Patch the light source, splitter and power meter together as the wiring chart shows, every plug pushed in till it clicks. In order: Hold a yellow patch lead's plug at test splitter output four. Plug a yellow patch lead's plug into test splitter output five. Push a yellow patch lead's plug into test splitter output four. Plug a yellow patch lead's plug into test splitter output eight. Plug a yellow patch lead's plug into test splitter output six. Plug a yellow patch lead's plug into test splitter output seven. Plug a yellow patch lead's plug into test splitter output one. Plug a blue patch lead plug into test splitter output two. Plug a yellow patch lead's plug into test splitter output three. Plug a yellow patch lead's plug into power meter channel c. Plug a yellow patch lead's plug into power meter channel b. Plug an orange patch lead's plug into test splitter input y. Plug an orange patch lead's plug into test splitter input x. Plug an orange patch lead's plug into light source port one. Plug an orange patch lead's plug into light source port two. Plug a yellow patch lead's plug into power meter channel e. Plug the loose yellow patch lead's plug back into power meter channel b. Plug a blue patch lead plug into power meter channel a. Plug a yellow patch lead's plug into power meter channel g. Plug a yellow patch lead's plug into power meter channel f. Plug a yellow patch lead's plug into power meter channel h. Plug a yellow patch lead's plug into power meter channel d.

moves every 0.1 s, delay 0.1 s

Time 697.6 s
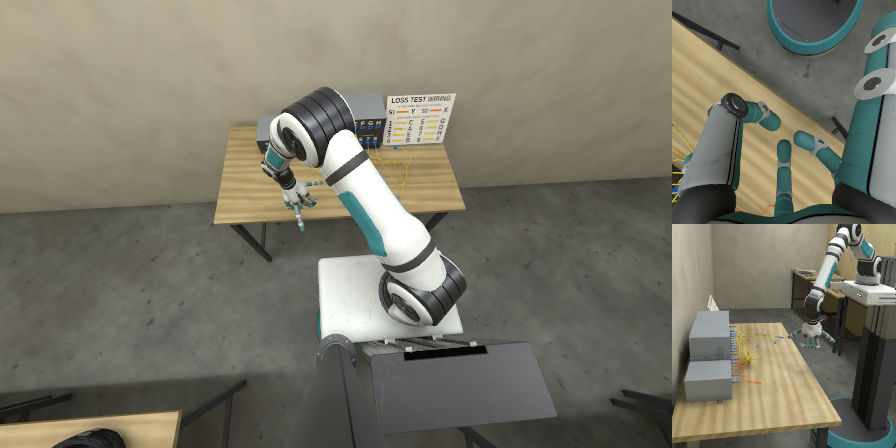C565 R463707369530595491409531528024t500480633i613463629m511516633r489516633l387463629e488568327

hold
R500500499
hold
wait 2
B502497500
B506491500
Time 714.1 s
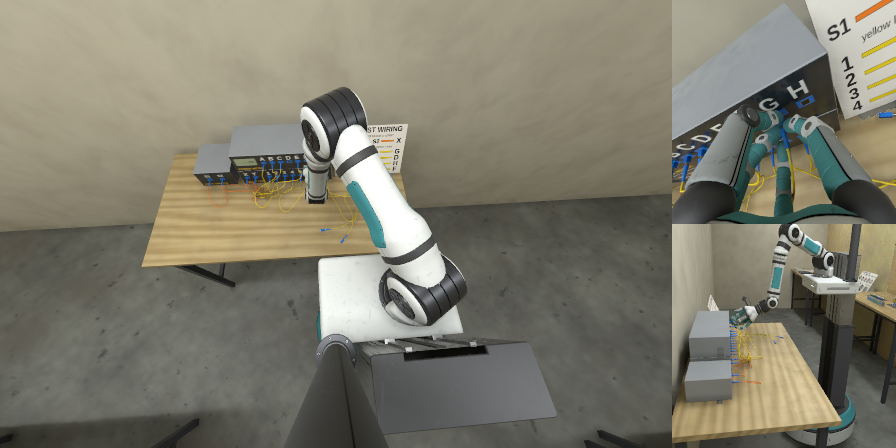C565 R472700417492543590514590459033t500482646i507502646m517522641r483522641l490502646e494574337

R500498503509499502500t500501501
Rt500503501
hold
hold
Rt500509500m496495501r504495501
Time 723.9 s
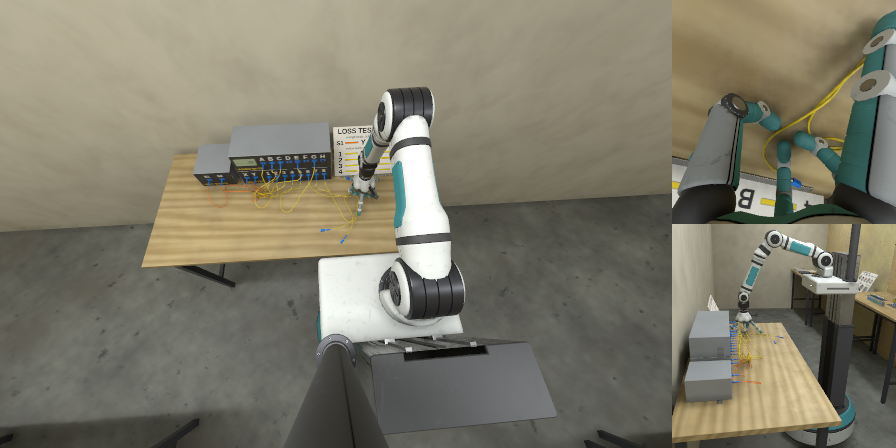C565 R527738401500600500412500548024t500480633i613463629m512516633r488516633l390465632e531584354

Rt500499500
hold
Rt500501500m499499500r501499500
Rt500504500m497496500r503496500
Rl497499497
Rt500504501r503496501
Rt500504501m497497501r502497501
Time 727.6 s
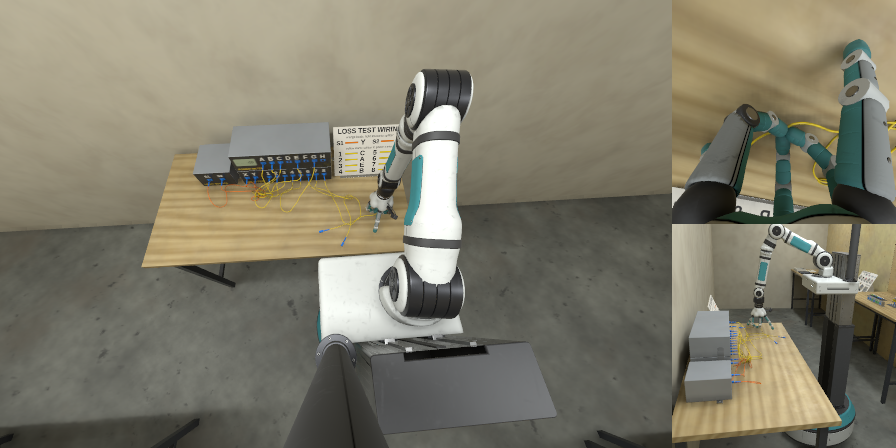C565 R544733374500600500412500548000t500493634i596469642m506506635r495505635l402468641e543572349

R504514493
R501511499
R500506498500500499500i499501501
hold
Ri499500501
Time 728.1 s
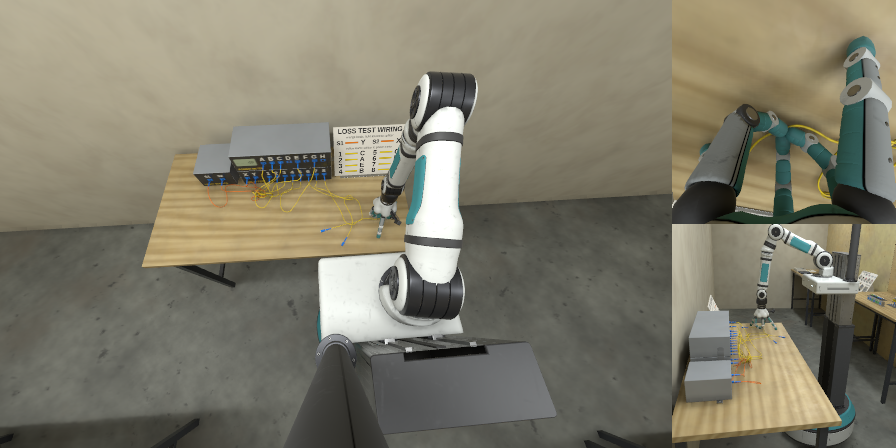C565 R547736370501600499412501548000t500493634i599468641m506506635r495505635l400467640e545574350

Ri499500500
Ri501499499r505495496l499500499
R500504498501500502500t500502496i504499497m498499496r502499497l498500499
Rt500493498i508497494m503506499r497506499l493498495
Rt500487498i511496491m507512500r494510498l490497491
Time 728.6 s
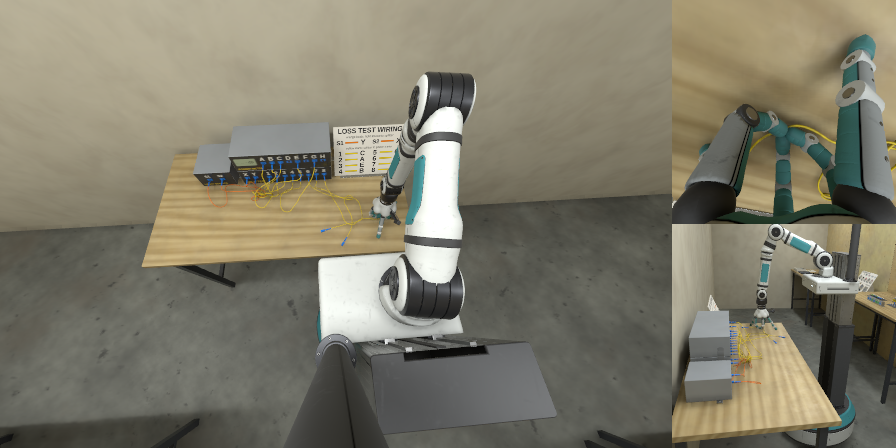C565 R547736370501600499412501548000t500493634i600467640m506506635r494505634l400467640e545574350

Rt500487500i509497492m506511500r494511499l491497492
Ri506498494m504506499l493498494
Ri504499496m502503499l494498494
Ri503499498m501502500l494498494
Ri504499496
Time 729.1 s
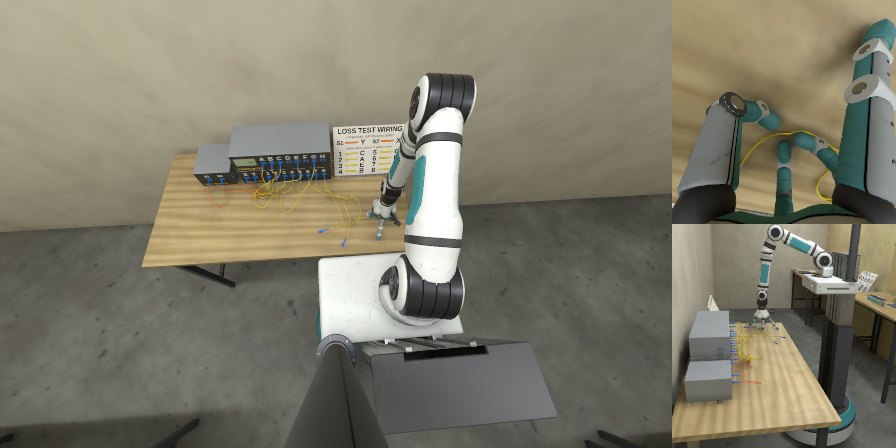C565 R547738370500600500412500548025t500479632i609464633m512516632r488517632l390464632e545575350

Rm500500501l497499497
hold
hold
R501486499
R501473499
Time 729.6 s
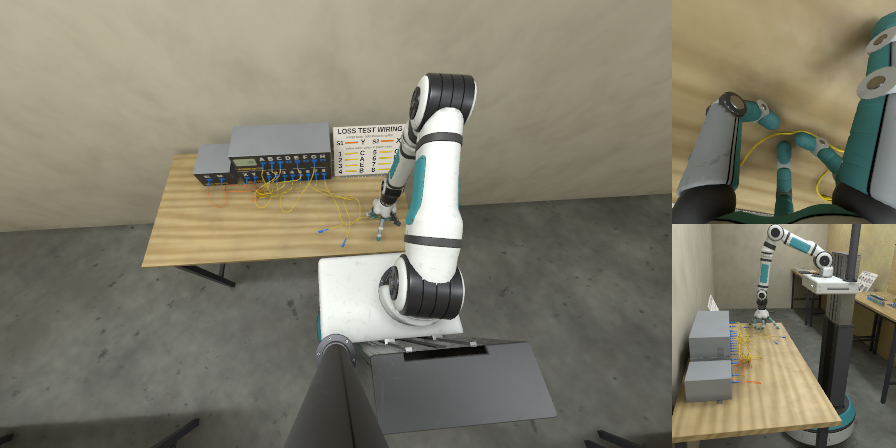C565 R547737370500600500412500548026t500479633i613463629m512517633r488517632l390464632e545575350

R500479499m500500499
R500493499
hold
hold
hold
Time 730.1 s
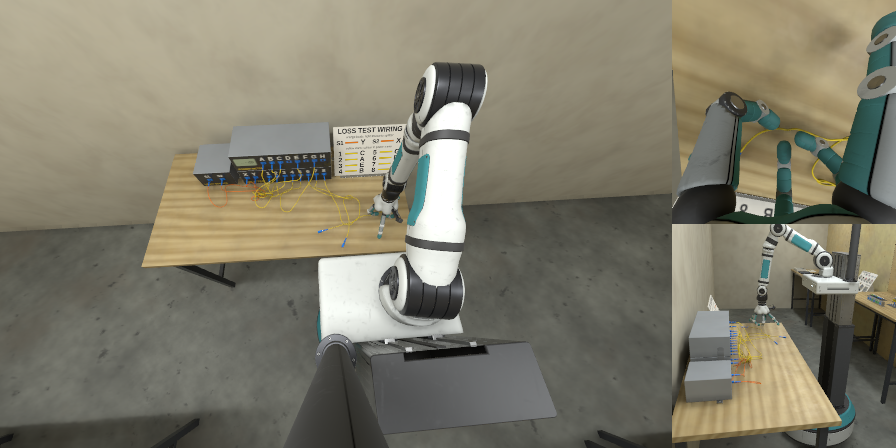C565 R547730370500600500412500548026t500479633i613463629m512517632r488517632l390464632e545568346

hold
hold
hold
hold
hold
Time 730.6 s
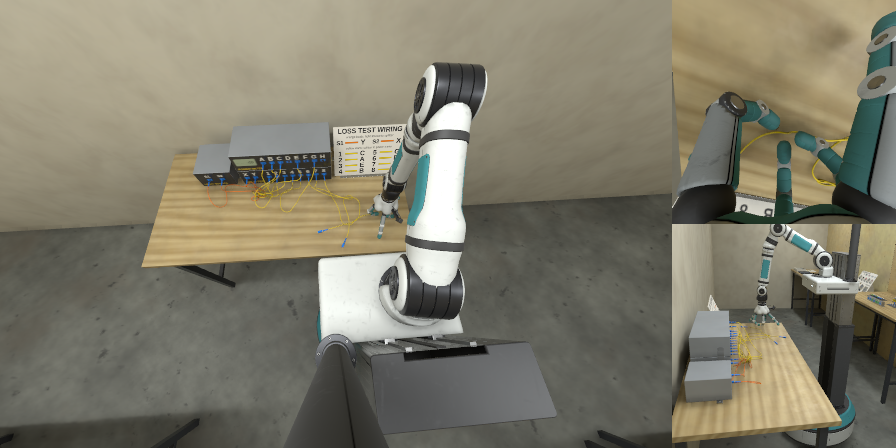C565 R547730370500600500412500548026t500479633i613463629m512517632r488517632l390464632e545568346

hold
hold
hold
hold
hold
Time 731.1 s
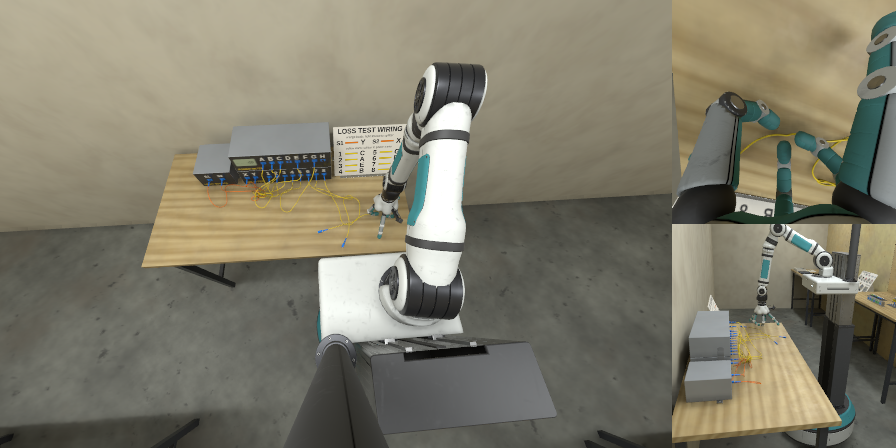C565 R547730370500600500412500548026t500479633i613463629m512517632r488517632l390464632e545568346

hold
hold
hold
R502495504499495499500t500501500r500499500
R504491508498489497500t500503498i497501503m499498499r501498499l499500499
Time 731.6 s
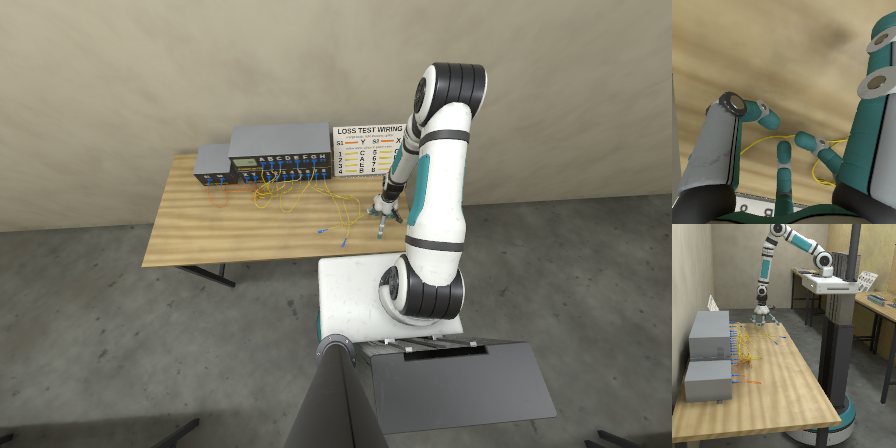C565 R547730370500600500412500548026t500479633i613463629m512517632r488517632l390464632e545568346

R505489510498482495500t500501500i500500501m500499500r500499500l497499497
R505489511499476494500t500502499i498501502m499498499r501498499l498499498
R505489511500472493500t500500501i501500499m500500501r500500501
R504489509500471492500l496499496
R504489510501472491500t500499501
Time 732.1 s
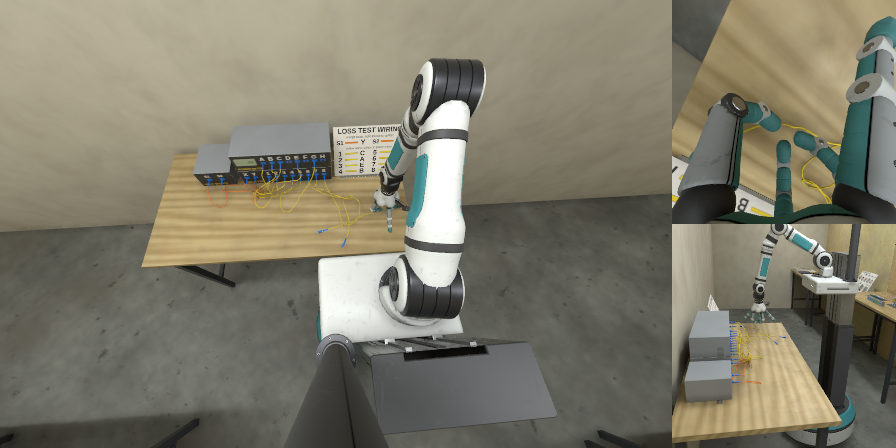C565 R550725375509600499401509513023t500481632i610465632m512516632r488515632l390464632e542566345

R505490511501472491500
R505492512501472492500
R506494513502472492500i504499496
R506496514502472493500
R506498515502472494500
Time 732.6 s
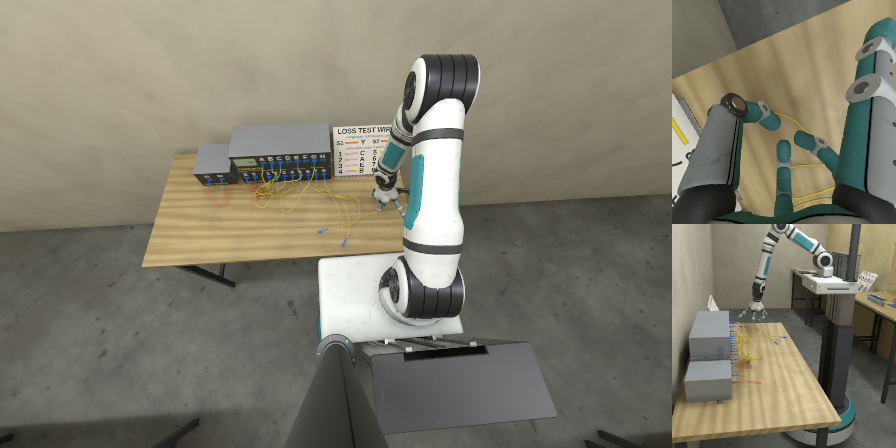C565 R552721382523597510411525461024t500480633i610465632m512516633r488516633l390464632e538563343

R506500516502473495500i504498496
R506501516502474496500
R507503515501474497500i502499498
R506505514501474498500
R506505514501475499500
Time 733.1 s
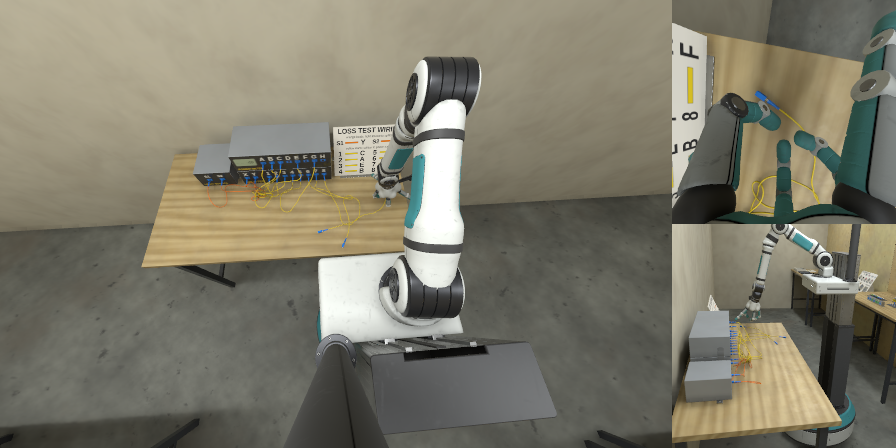C565 R555721391522595524444532424024t500480633i613463629m512516633r488516633l390464632e541565345

R506505515500477500500
R507506517500484502500
R507506516499493505500
R504503510499498504500
hold
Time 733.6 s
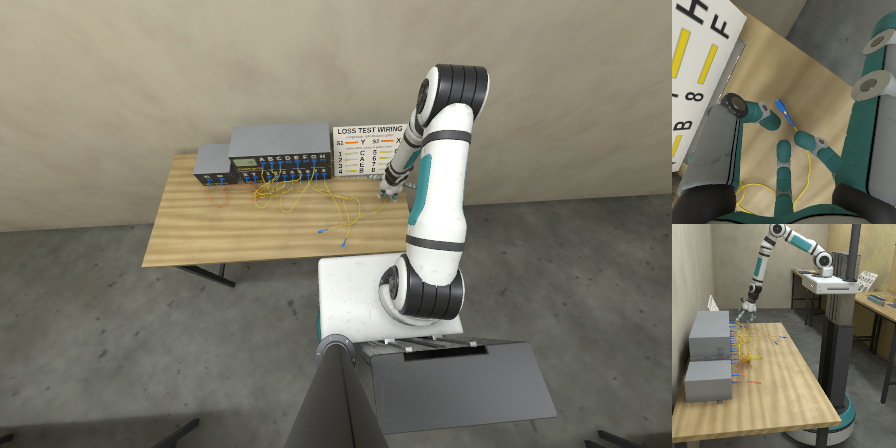C565 R558725400511595529471531409024t500480633i613463629m512516633r488516633l390465632e547570347

hold
hold
hold
hold
R500508499
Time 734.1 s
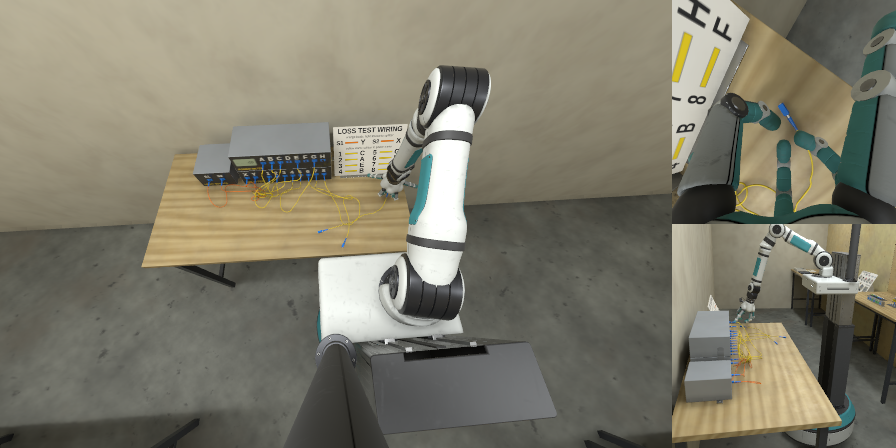C565 R558725401510595529471531409024t500480633i613463629m512516633r488516633l390465632e548570347

R500517498500501500500
R499522496
R499520497501501500500
R500515498
R500510498
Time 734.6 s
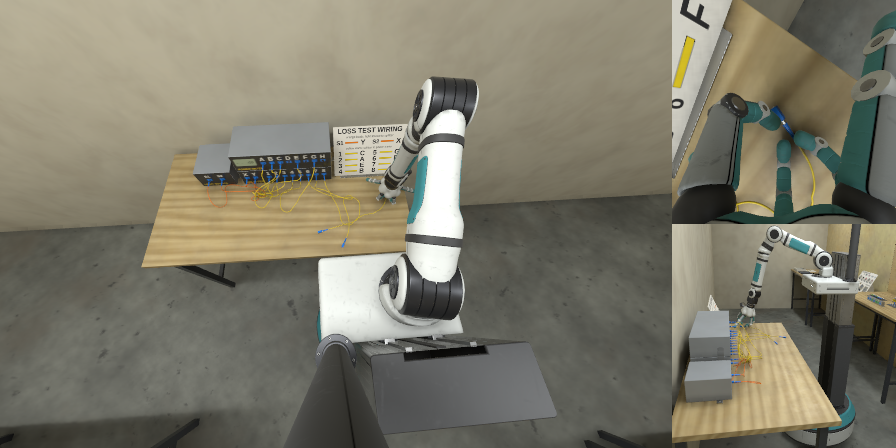C565 R558735400510595529470531410024t500480633i613463629m512516633r488516633l390465632e548577350

R501504499
R501501499
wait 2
Rt500504500m498498500r503498500l497499497
Rt500505500m497497500r503497500
Rt500505500r503497500
